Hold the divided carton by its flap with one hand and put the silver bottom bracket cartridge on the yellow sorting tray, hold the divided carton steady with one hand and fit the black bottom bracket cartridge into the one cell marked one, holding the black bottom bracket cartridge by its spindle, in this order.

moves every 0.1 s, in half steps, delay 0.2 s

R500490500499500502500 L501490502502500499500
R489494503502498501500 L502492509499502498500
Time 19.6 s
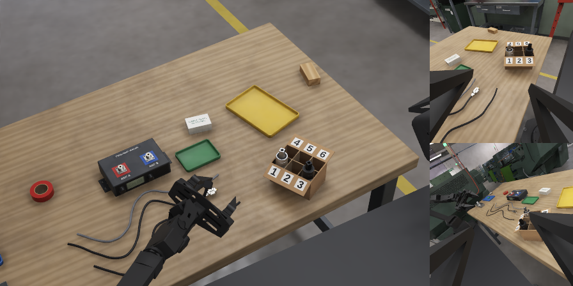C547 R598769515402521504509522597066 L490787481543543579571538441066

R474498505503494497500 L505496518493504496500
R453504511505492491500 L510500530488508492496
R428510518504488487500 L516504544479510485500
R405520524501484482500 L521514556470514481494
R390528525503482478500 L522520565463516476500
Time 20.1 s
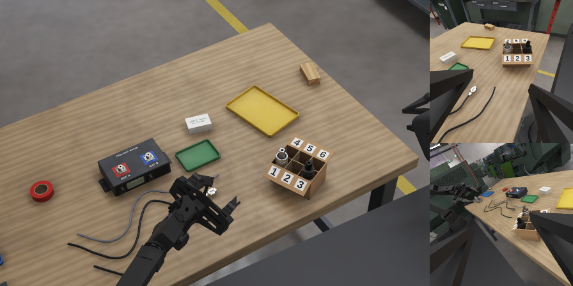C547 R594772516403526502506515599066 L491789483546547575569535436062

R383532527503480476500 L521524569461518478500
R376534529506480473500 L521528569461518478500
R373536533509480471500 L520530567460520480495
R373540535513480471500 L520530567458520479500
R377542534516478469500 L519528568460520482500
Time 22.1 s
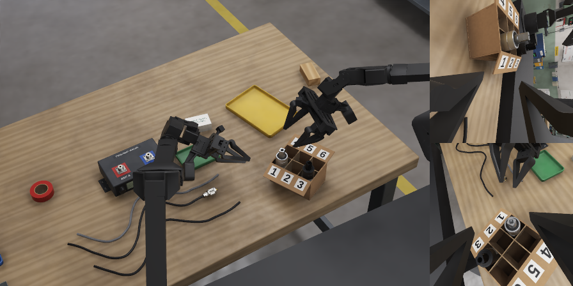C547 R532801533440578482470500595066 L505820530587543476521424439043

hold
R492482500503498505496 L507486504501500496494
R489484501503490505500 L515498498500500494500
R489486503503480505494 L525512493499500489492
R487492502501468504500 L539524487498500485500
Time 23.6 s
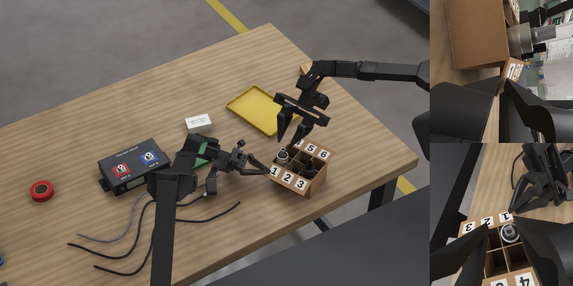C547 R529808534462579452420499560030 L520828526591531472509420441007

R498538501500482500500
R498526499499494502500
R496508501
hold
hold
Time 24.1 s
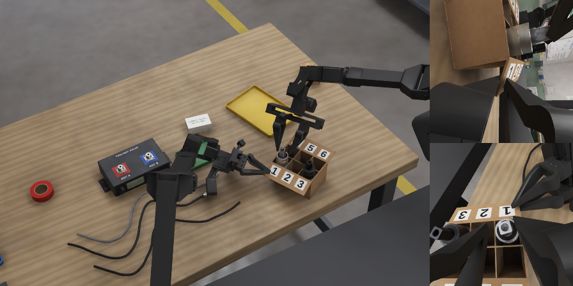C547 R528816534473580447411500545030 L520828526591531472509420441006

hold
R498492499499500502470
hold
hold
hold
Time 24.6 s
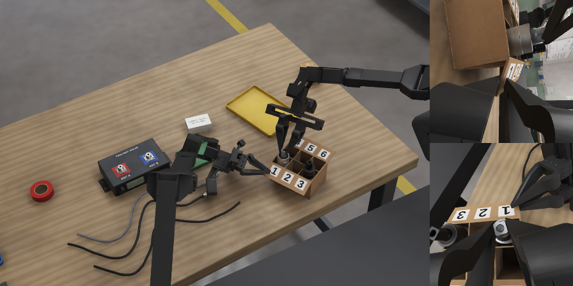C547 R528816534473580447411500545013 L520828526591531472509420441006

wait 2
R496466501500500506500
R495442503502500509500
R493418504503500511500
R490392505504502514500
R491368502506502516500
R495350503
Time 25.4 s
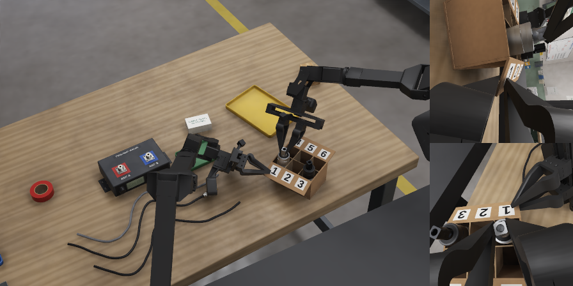C547 R529815534473580446411500545013 L520828526591531472509420441006

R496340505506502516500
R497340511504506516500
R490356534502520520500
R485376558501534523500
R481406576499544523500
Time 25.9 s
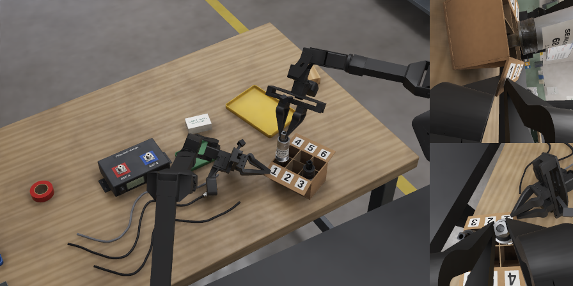C547 R528799535471580447412499547013 L520828526591531472509420441006

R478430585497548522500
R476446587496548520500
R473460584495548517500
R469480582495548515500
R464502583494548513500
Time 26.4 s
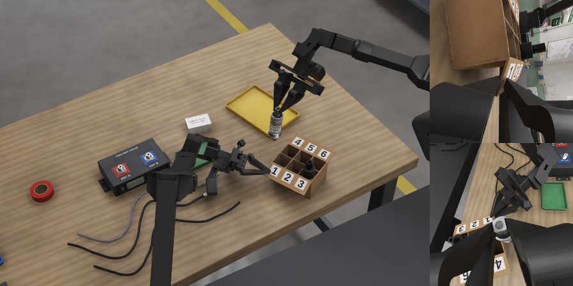C547 R524791549453577456428496569013 L520828526591531472509420441006

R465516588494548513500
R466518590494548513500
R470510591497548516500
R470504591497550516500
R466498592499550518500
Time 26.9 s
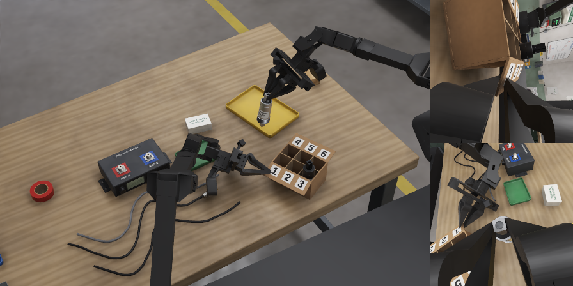C547 R518795566437572472455495589013 L520828526591531472509420441006

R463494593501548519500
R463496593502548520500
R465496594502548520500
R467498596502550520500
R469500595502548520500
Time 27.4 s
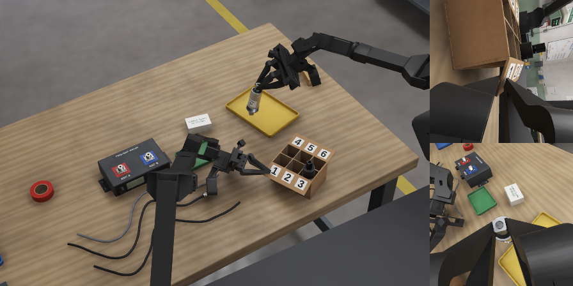C547 R512801583426567493488496599013 L520828526591531472509420441006

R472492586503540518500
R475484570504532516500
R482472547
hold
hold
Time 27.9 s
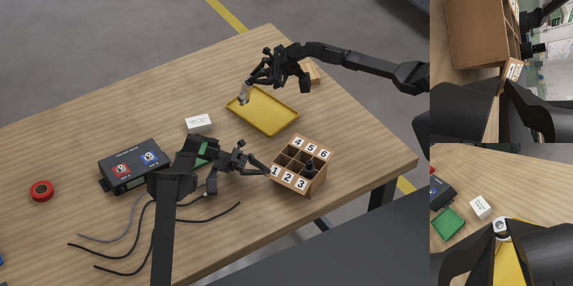C547 R507809599423562515518499598013 L520828526591531472509420441006

R493456508
R494460506
R497482503504502507500
R501506502503502505500
R502524499
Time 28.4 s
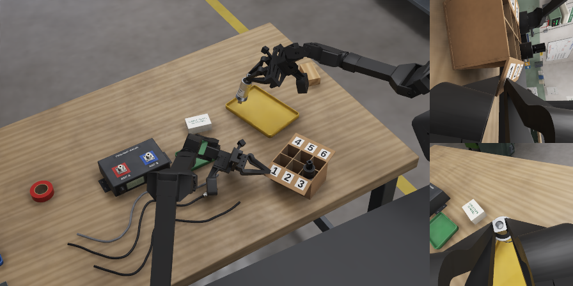C547 R506809602423561519522498598013 L520828526591531472509420441006

R502522499503502505500
R504502499
R506480500505500506500
R509464498
R513456498505500504500
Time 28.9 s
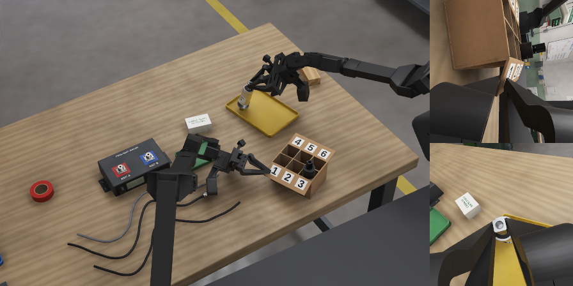C547 R507817602423560520523498597013 L520828526591531472509420441006

R515448500
R514438502
R512430502506500506500
R516426501
R530434499507500504500
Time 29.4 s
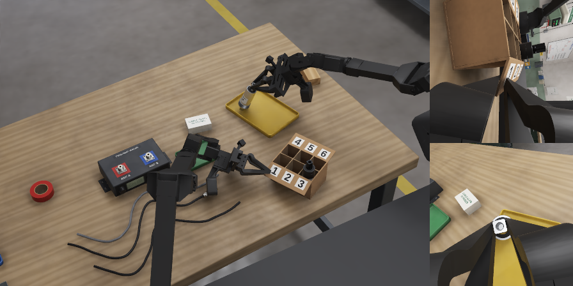C547 R510818601424562519523497597013 L520828526591531472509420441006

R545448497504500499500
R553468497504502495500
R557490498503502490500
R556508496502502488500
R550526492498502485500
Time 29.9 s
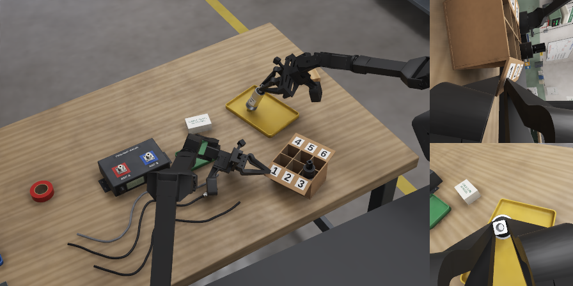C547 R517818599427566519522497597013 L520828526591531472509420441006

R544560492496500480500
R534576491494500479500
R523572494495500482500
R516560496496500486500
R507528498498500491500
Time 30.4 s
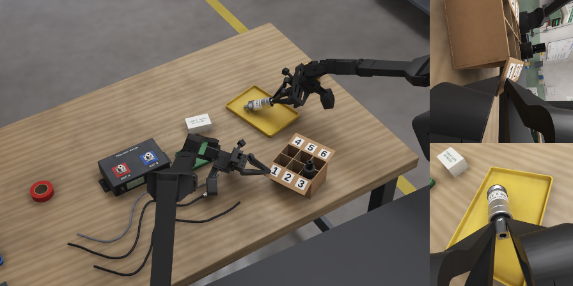C547 R526830597437575517522497597013 L520828526591531472509420441006

R500504500501500498517
hold
hold
hold
hold
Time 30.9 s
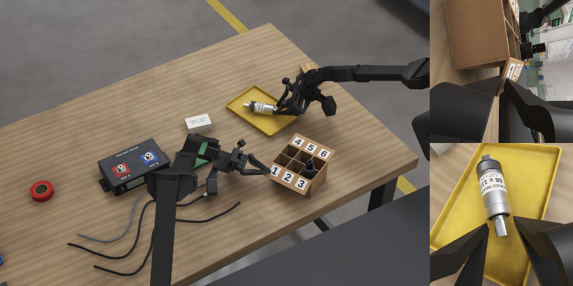C547 R528837597441579516522497597030 L520828526591531472509420441006

hold
hold
hold
R496438505505500506500
R499392504505500510500
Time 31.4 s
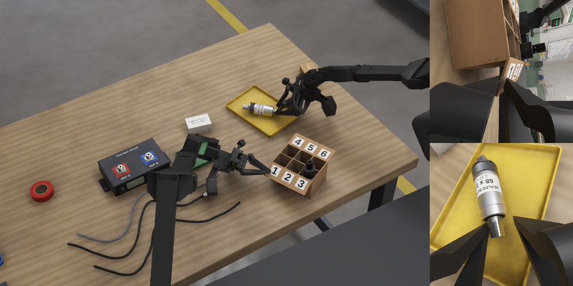C547 R528837597441579516522497597030 L520828526591531472509420441006

R506356487505496510500
R515336465505490510506
R523354432504480507500
R526378401503470505504
R524396380502464507500
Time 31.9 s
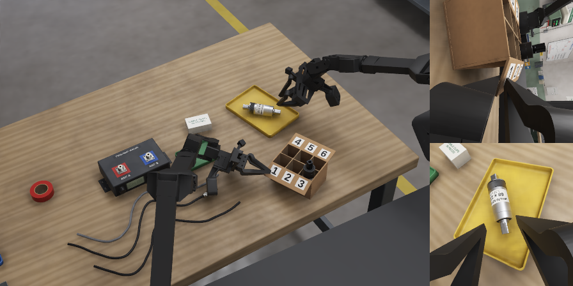C547 R530824594440579514520498598036 L520828526591531472509420441006

R525404370502462507503
R526410366502462509500
R528416364502462509500
R529424363502460509500
R530432361500460508503
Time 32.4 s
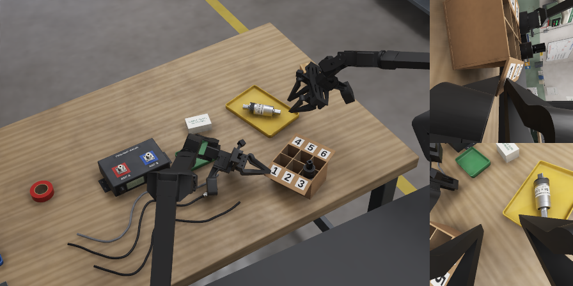C547 R536811571438578499495497600043 L520828526591531472509420441006

R530444359500460508500
R533454357500460508500
R535464358500458508500
R533470364500460508500
R529472383500466508500
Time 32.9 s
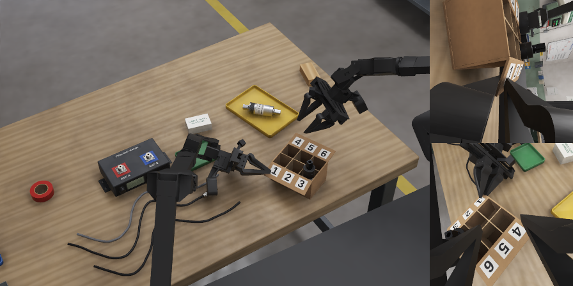C547 R542805543440577481467497594046 L520828526591531472509420441006

R524474407500474508500
R515474442500482506500
hold
R503474489
hold
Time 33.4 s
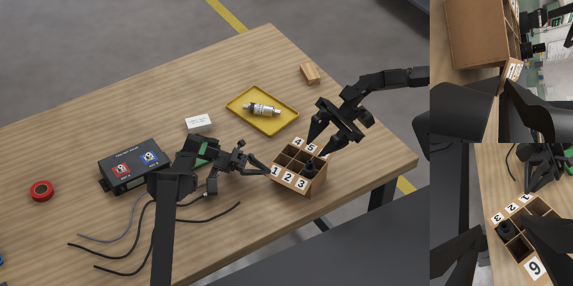C547 R547804524444576468448497585046 L520828526591531472509419441006

R499478496500500506490
R492498498499502504500
R484522497499504504493
R480540496499504502500
R483552495
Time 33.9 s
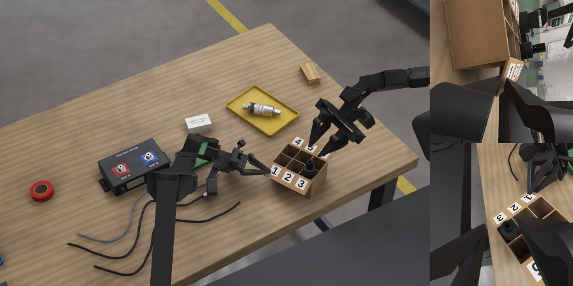C547 R547804523444576468448498585030 L520828526591531472509419441006

R489546497498502501500 L499498502501500502500
R492538498
R494524500
R496510501
hold
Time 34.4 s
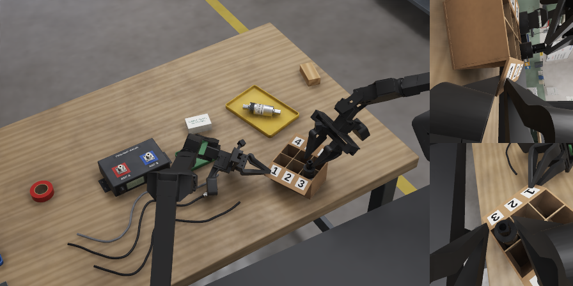C547 R544814523444576468449498586030 L520828526591531472509419441006

hold
hold
R498494501500500500470
hold
hold
R498492501501500502500
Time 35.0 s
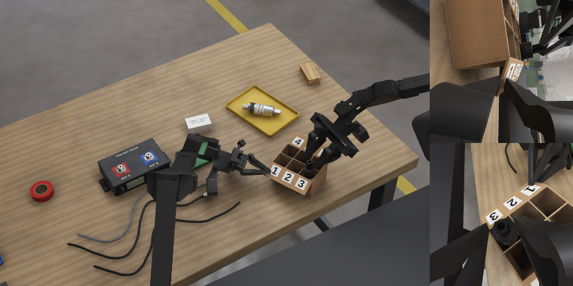C547 R544816523444576468449499586015 L520828526591531472509419441006

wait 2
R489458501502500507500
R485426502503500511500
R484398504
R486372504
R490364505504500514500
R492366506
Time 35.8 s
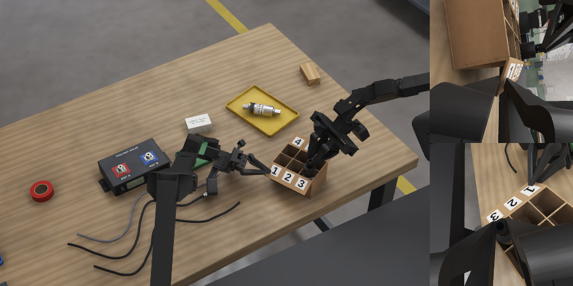C547 R544813523444576468450500586013 L520828526591531472509419441006

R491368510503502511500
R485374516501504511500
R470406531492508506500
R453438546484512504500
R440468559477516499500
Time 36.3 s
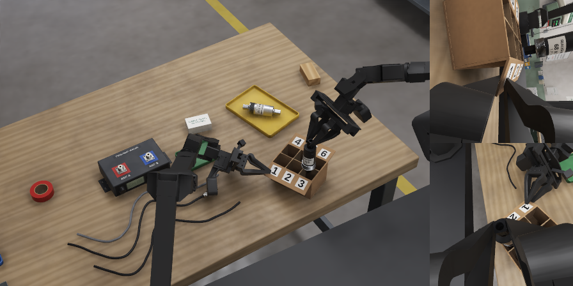C547 R543796524444576468450500587013 L520828526591531472509419441006

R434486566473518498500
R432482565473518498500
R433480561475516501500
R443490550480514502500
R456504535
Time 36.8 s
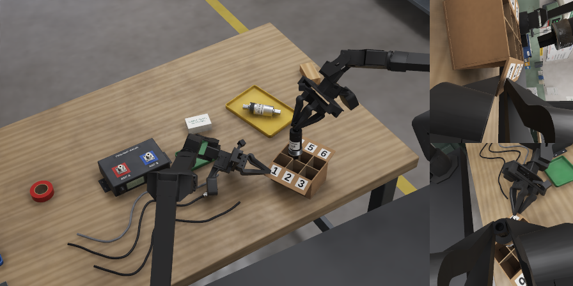C547 R533792534443573463460514590013 L520828526591531472509419441006

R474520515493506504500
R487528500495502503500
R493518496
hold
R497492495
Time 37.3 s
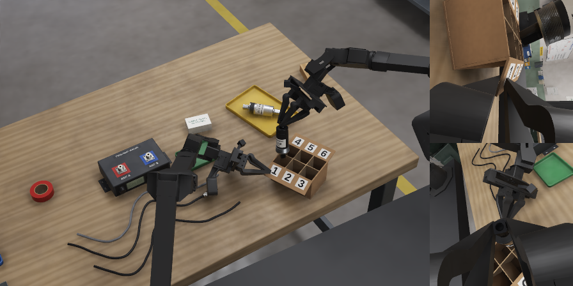C547 R526798541442571460466523591013 L520828526591531472509419441006

hold
hold
R494486492
R494492486
R493498481
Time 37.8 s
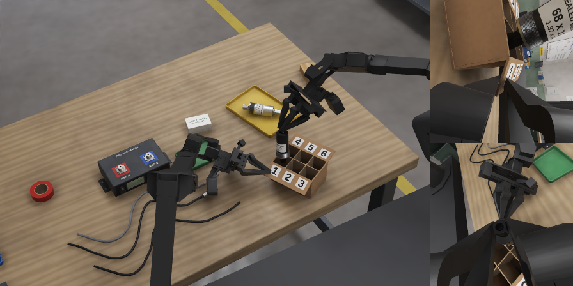C547 R527802541443571460466524591013 L520828526591531472509419441006

R491500481
R488488492
R486478506500502506500
R487474517
R487468521502502507500
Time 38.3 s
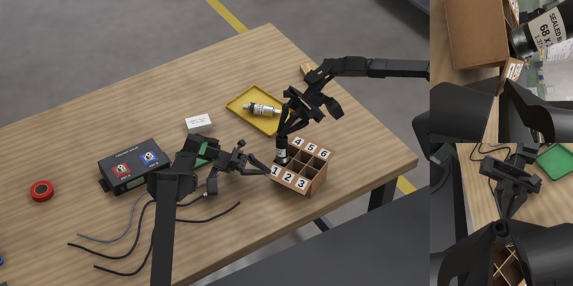C547 R526804538443571459465524591013 L520828526591531472509419441006

R494470513506502508500
R499472502512502510500
R503480490521502513500
R504482480527500514500
R499468481524500516500
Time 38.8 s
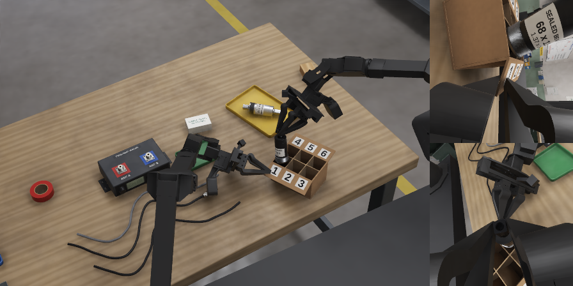C547 R525805540443572460466523591013 L520828526591531472509419441006

R499460489515500513500
hold
hold
R497464491515500511500
R497478482525500514500
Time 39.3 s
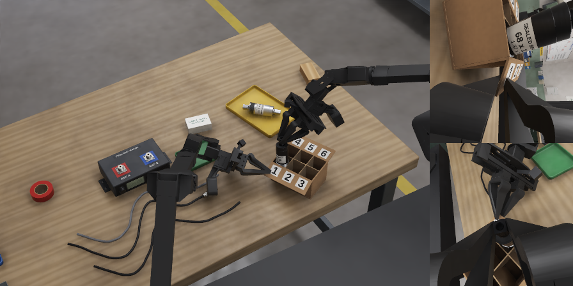C547 R526809537441575468465512593013 L520828526591531472509419441006

R496496478528500513500
R496506480
R497508489
R497502495
R497494497
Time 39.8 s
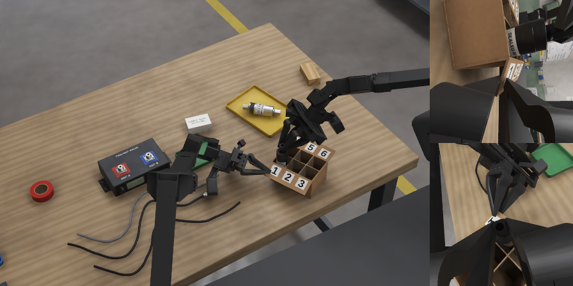C547 R527814535440577477465501594013 L520828526591531472509419441006

hold
hold
hold
R497486497501502502521 L499498502501500502534
hold
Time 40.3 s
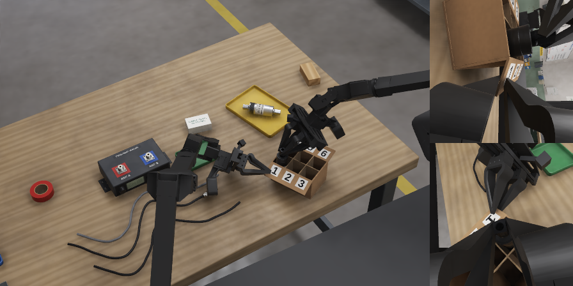C547 R527817534439576478465499594013 L520828526591531472509419441006

hold
R496484499501500504500
R497466503 L494486506
R496436507502500509500 L483476514501500496500
R503404511 L465468521
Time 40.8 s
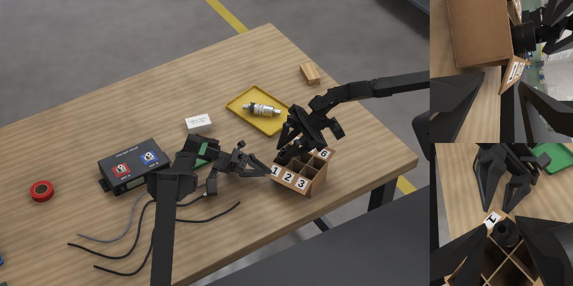C547 R527817534439576478465499594034 L520829526591532472510420441040

R507370517504500514500 L444460527
R519350520 L429438529507498498500
R533342521505502512500 L427404526511498499500
R540348520 L434380524513498500500
R537364517 L447366522
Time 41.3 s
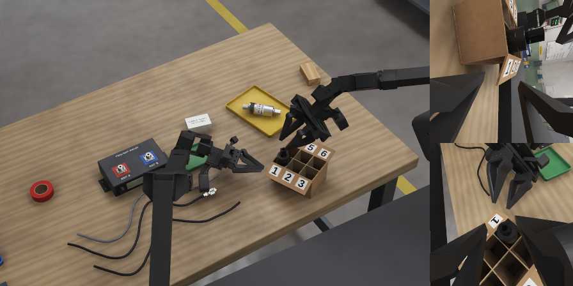C547 R529807535439576478465499594034 L513826528591530471509419442040

R527392514 L463380518
R516422509504500507500 L478414510
hold
hold
hold
